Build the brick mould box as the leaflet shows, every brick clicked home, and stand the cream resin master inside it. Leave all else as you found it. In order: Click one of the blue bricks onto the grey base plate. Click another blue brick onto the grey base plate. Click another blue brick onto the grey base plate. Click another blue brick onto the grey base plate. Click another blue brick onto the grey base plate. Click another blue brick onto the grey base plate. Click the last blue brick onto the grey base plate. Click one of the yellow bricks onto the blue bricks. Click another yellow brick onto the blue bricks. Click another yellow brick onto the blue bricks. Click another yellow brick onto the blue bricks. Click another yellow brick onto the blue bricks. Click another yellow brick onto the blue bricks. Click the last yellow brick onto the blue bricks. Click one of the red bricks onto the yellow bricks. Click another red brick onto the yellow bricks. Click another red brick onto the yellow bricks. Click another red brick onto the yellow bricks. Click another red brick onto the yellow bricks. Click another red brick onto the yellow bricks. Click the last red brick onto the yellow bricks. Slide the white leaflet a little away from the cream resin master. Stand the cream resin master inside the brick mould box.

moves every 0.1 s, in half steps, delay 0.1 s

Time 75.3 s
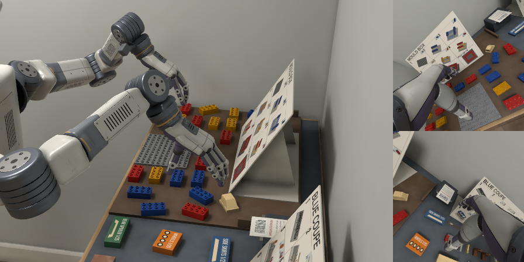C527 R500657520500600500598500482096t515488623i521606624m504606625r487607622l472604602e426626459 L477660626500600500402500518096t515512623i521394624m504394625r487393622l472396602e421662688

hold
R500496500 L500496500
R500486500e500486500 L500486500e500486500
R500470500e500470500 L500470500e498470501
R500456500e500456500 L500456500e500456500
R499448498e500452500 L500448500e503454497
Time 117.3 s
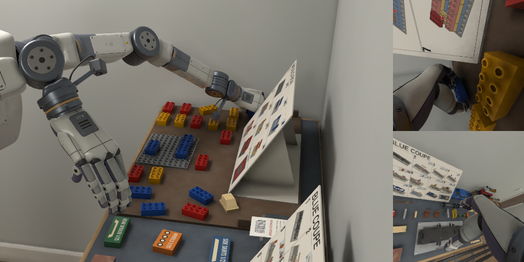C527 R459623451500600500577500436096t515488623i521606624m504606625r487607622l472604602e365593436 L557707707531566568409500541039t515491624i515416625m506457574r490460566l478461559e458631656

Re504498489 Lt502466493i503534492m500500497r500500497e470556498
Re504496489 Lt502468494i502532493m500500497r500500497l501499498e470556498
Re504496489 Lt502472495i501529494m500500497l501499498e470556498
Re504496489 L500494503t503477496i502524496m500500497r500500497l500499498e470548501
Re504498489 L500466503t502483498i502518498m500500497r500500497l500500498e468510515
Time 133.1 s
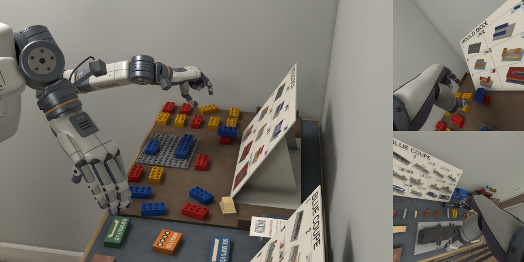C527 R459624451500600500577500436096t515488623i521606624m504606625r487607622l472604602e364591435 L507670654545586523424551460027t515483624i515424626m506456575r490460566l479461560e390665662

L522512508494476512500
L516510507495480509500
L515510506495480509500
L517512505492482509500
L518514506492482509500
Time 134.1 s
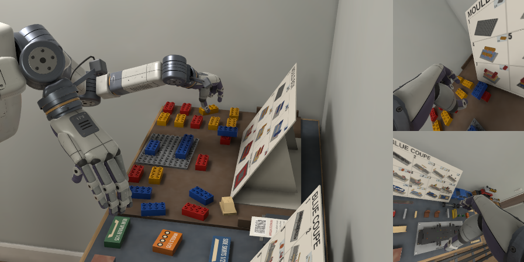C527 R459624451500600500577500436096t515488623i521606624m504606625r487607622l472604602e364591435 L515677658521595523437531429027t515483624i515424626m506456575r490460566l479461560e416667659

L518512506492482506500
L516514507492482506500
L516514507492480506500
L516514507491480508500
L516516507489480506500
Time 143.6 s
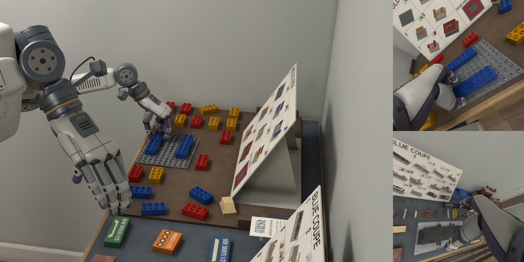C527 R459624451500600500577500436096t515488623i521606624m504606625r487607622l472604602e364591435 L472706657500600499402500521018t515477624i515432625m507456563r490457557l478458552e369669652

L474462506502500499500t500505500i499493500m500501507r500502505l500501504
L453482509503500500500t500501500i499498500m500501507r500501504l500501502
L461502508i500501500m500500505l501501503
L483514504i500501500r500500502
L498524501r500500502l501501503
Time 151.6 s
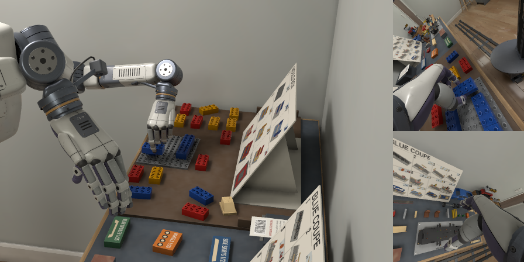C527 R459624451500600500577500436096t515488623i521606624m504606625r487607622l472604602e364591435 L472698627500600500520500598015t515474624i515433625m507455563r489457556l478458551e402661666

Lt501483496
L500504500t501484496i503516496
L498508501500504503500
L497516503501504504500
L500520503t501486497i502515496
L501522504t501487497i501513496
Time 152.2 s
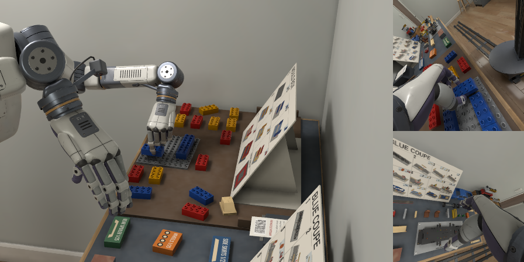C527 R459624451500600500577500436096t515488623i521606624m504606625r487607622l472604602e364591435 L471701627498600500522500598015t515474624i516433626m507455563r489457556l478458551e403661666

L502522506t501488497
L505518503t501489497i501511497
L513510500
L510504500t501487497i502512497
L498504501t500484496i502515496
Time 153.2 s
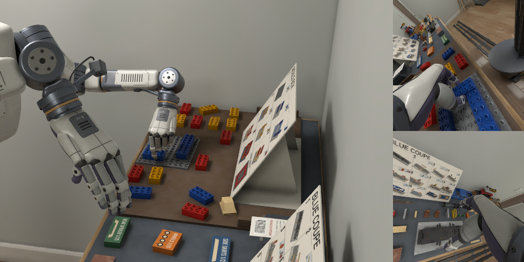C527 R459624451500600500577500436096t515488623i521606624m504606625r487607622l472604602e364591435 L472705628499600500522500598014t515473624i515434625m507455563r490457556l478458551e403662665

L500536500
L498538501
L498534501
L500534503
hold
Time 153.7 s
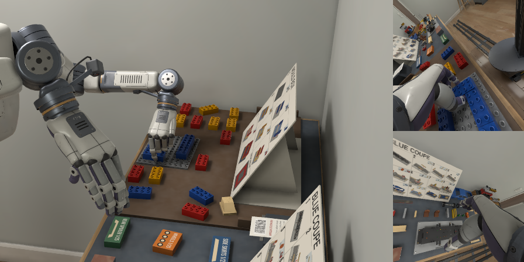C527 R458624451500600500577500436096t515488623i521606624m504606625r487607622l472604602e364591435 L472706628500600501522500598014t515474624i515435624m507455563r490457556l478458551e404662665

hold
L500524503t503472491i505525491
L500514503t501490498i502509498
L500506503t500501500i499499500
L497498503t499503500i498497500
L497476503t499505500i498496500
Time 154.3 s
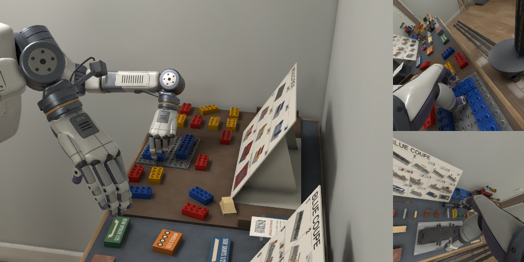C527 R459624451500600500577500436096t515488623i521606624m504606625r487607622l472604602e364591435 L473706628498600500522500598016t516476624i516433625m507455563r490457556l478458551e404662665

L495456497t499508500i499492500m500501505r500502504l501502504
L483462475499500498500i499491500m500500506r500501504l500501503
L471484454500500497500t500504500i500495500m499500507r500502507l501502506
L476502463500500497500t500501500m499500506
L489514486m500501505r500500504l500500503
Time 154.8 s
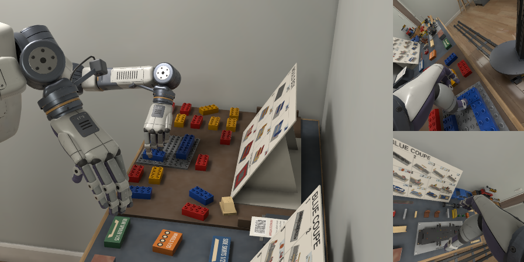C527 R459624451500600500577500436096t515488623i521606624m504606625r487607622l472604602e364591435 L469700623500600501522499598029t515483624i515423625m506456570r490459561l478460556e401662665

L499522498r500500502l500500502
L501526502t500499500m500500502r500500502l500500502
L501536502t500499501
L501542502r500500502
L501544502t499498501
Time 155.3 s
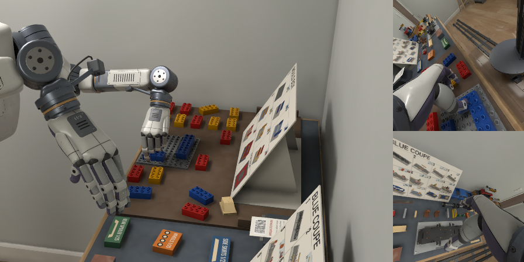C527 R458623451500600500577500436096t515488623i521606624m504606625r487607622l472604602e364591435 L468702621501600502522498598029t516484624i515424625m506456574r490459565l478461559e400662664

hold
Lt499495501
L503542507
Lt498494502
L503530507
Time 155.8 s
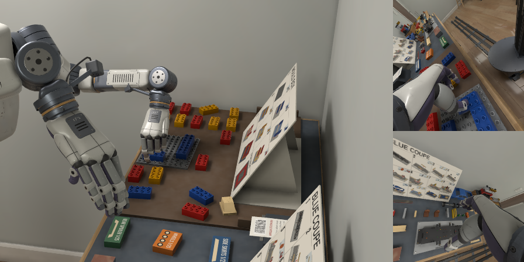C527 R458624450500600500577500436096t515488623i521606624m504606625r487607622l472604602e364591435 L468702621502600505522494597030t516485624i515424625m506456574r490459566l478461559e401662665

L503512507t497493502
L503498507
L503488503
L498482488t497496499
L491478463496498501500t501502499
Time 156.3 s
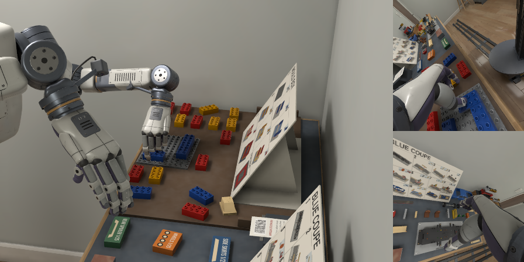C527 R460624451500600500577500436096t515488623i521606624m504606625r487607622l472604602e364591435 L468700622500600502522498598024t513479626i515424625m506456574r490459566l478461559e400662665

L486480437497494500500t502504499
L484482416497492500500
L482486404498490501500
L480490401500490500500
L480496401500490500500
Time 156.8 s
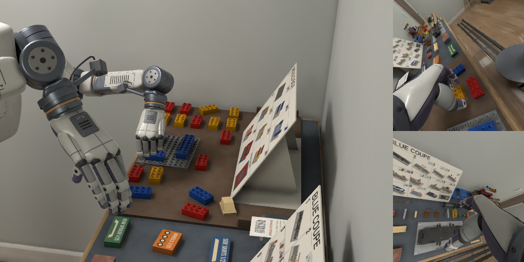C527 R459624451500600500577500436096t515488623i521606624m504606625r487607622l472604602e364591435 L465696603500600501516500599027t515482625i515424625m506456574r490459566l478461559e402665663

L480502401499492498500
L482506410497492500500
L486508432497494500500
L492512458498496501500
L497520480500498500500
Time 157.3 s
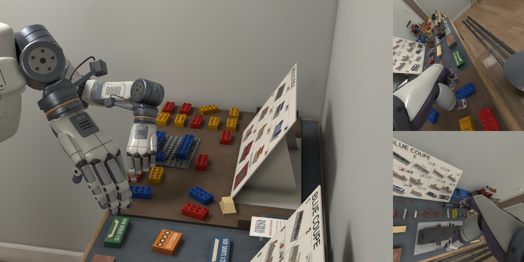C527 R459624451500600500577500436096t515488623i521606624m504606625r487607622l472604602e364591435 L461697582500600500509500600027t515483625i515424625m506456574r490459566l478461559e409669659

L498520494
hold
hold
hold
L501514502
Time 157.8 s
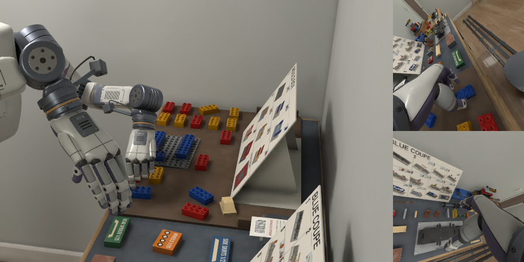C527 R459624451500600500577500436096t515488623i521606624m504606625r487607622l472604602e364591435 L461699580500600500509500600027t515483625i515424625m506456574r490459566l478461559e409670658

L501528502
L500534503
L500532500t500494500i500505501
L500522500i500510501
L500512500t500494500i500506501
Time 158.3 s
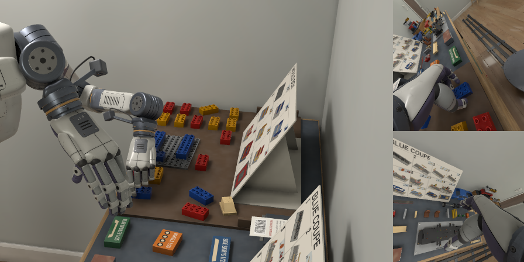C527 R459624451500600500577500436096t515488623i521606624m504606625r487607622l472604602e364591435 L460706580500600500509500600024t515480625i515426625m506456574r490459566l478461559e407671657

Lt500495500i500506500
L500502500t500495499i500506499
Lt501486497i502515496m500500498r500500498l501500499
Lt502479494i503522493m500500497r500500497l501500497
Lt502481495i503519494m500500497
Lt501483496i502517495m500500497r500500497
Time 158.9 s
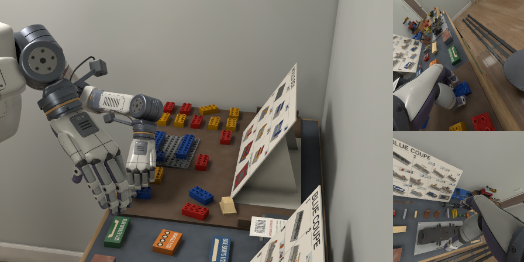C527 R459624451500600500577500436096t515488623i521606624m504606625r487607622l472604602e364591435 L461707581500600500509500600014t515474624i515433625m506456572r490459564l479461557e406671657

Lt501485496i502515496m500500497r500500497l501499498
L500494500t501487497i502513497m500500497l501499498
L500468500t500489497i501511497m500500497r500500497l500499498
L503442503t500491498i501509498m500500497l500500498
L512444521t500493498i500508498m500500497r500499497l500500498
L524462542500504500500t501494499i501507499m500500497l500499498
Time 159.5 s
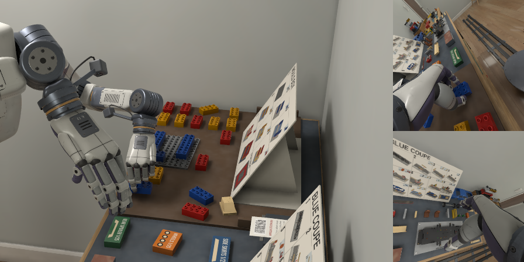C527 R459624451500600500577500436096t515488623i521606624m504606625r487607622l472604602e364591435 L461701581500600500509500600015t515475624i515433626m506456567r490459560l479459554e408670658

L536478564500506500500i501506499m500499499
L543484576500506500500
L548488585500506500500m500500501l500500501
L549492586500508500500t500495499r500500501
L549496586501508502500i500505498m500501502l501501502
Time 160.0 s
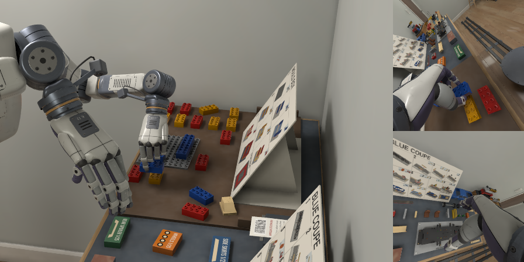C527 R459624451500600500577500436096t515488623i521606624m504606625r487607622l472604602e364591435 L469694597500600500513500599016t515475624i515433626m506455565r490458558l478459552e409665662

L548500585501506502500t500496499i500504499m500500502r500500502
L546506583500506500500m500500503r500500502l501501502
L543510576502506499500t500492498i501508498
L534510562502506499500t501487497i502514496m500500499r500500499l500500499
L526510548t501485497i502516496m500500497r500499497
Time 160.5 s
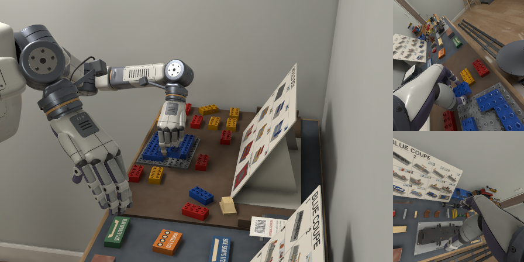C527 R459624451500600500577500436096t515488623i521606624m504606625r487607622l472604602e364591435 L481695618500600499519501598016t515475624i515432626m506456568r490459560l479460555e413661664

L514516527t501483496i502517495l500500498
L505522509t502482495i503518495m500500497r500499498l500499498
L500516500t501484496i503516496m500499498r499499498
Lt501486496i502514496m500499498
Lt501488497i502513496l500499499
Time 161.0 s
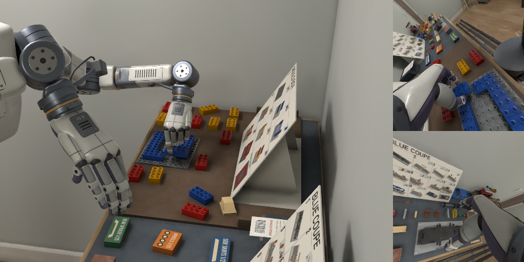C527 R459624451500600500577500436096t515488623i521606624m504606625r487607622l472604602e364591435 L484699625500600500520500598014t515474624i515433625m506456564r490458557l478459552e415660664

Lt500490498i501511497
Li501510498
L500504500500502500500t501488497i502511497
L500510497499502498500t501487497i502512497
L500516500t501489498i502511497
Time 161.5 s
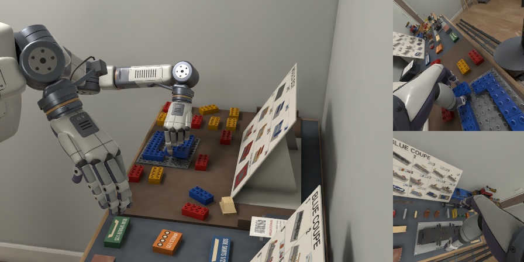C527 R459624451500600500577500436096t515488623i521606624m504606625r487607622l472604602e364591435 L484699625500600500521500598015t515475624i515433626m506455563r490457556l478458551e415660664

L498522504t501490498
L495524507
L492524506i501510498
L493518508
L498510510
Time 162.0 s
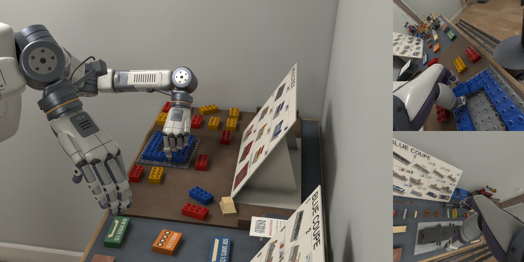C527 R459624451500600500577500436096t515488623i521606624m504606625r487607622l472604602e364591435 L483704625501600499521501598016t515475624i515433625m506455563r490457556l478458551e413662664

hold
L501508502t501491498i501510497
L502510499t502483495i503519494m500500501r500500501l501501501
L502510499t503471490i505529488
L500512500t504464486i507535485
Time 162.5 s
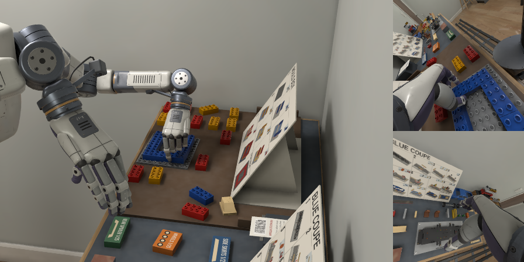C527 R459624451500600500577500436096t515488623i521606624m504606625r487607622l472604602e364591435 L483705626501600499521501598015t515475624i515433625m506455563r490457556l478458551e413662664

L500514500r500500499l500500499
L498522501t502464485i503534484m500500499
L500536500500500500500i506533485
L501542502
L501538502
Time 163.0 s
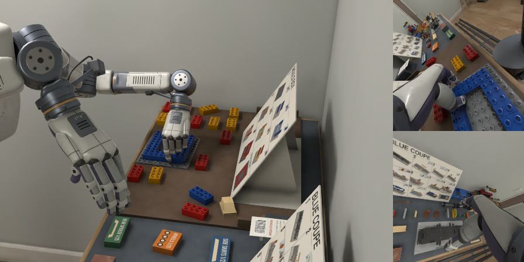C527 R458623451500600500577500436096t515488623i521606624m504606625r487607622l472604602e364591435 L483706626502600499521500598014t515474624i515435625m506455563r490457556l478459551e413662663

hold
hold
hold
L501524502t503472491i505526490
L501514502t501490498i502509498
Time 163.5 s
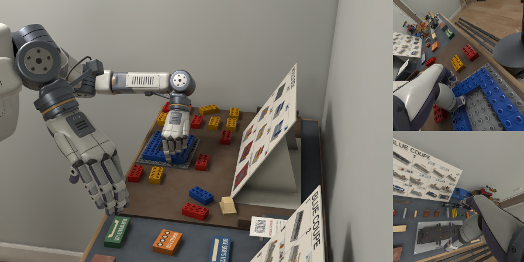C527 R458624451500600500577500436096t515488623i521606624m504606625r487607622l472604602e364591435 L483706626503600500521499598014t515475624i515435625m506455563r490457556l478459551e413663663

L501506502t500501500i499499500
L497498503t498503500i496497500
L498476501t499505500i498495500
L502456496t499508500i498491500m500501505r500501502l500500503
L505462471501500502500t500506500i498491500m500502507r500502506l500501503
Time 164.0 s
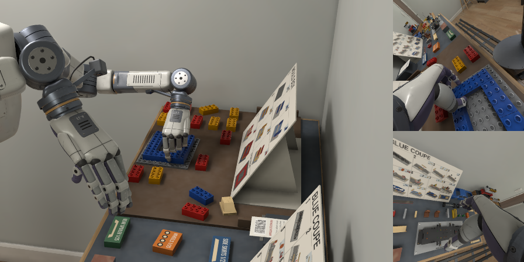C527 R459624451500600500577500436096t515488623i521606624m504606625r487607622l472604602e364591435 L483703626501600499521501598021t515479624i516431625m506455563r490457556l478459551e413662663

L506482449503500503500t500503500i499495500m500501509r500500505l501503504
L505502458m500500506r500501503l501502505
L502514483m500499504r500500502l500500503
L500522497r500500502l500500503
L498526501r500500502
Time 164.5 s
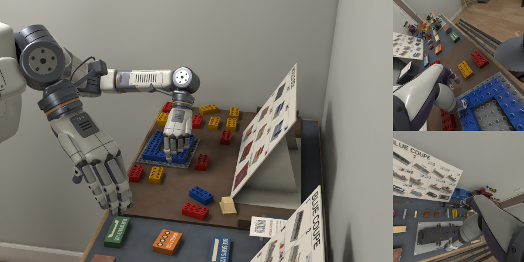C527 R459624451500600500577500436096t515488623i521606624m504606625r487607622l472604602e364591435 L484701619500600501521500598028t515483624i515424625m506457573r490459562l478461557e416662663

L500530500t500500501m500500501r500500502l501500502
L500536503t499501501r500500502
L500536503r500500502l501500501
hold
Lr500501501
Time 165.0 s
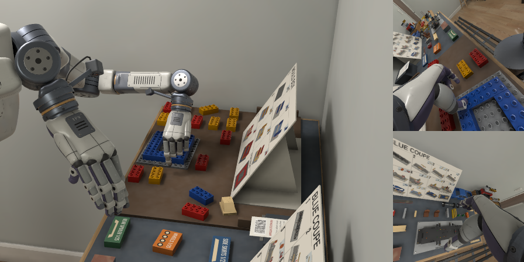C527 R458624450500600500577500436096t515488623i521606624m504606625r487607622l472604602e364591435 L484703618502600503521497598028t515483623i515424625m506456574r490459565l479461559e416662663

Lt499500502
Lt499500502
L499524506
L501506507
L502492506
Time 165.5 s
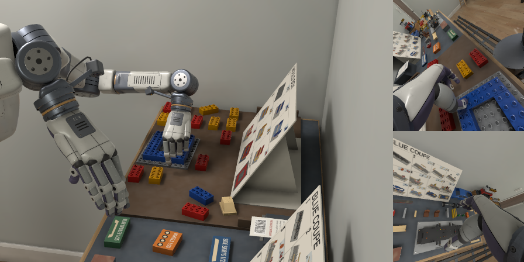C527 R458624450500600500577500436096t515488623i521606624m504606625r487607622l472604602e364591435 L484703618501600504521496598027t515483625i515424625m506456574r490460566l479461560e416662663

L503482503
L506474488496506501500e517486505
L515474465498514501500
L528478436500526500500t500500499
L542482415498534501500
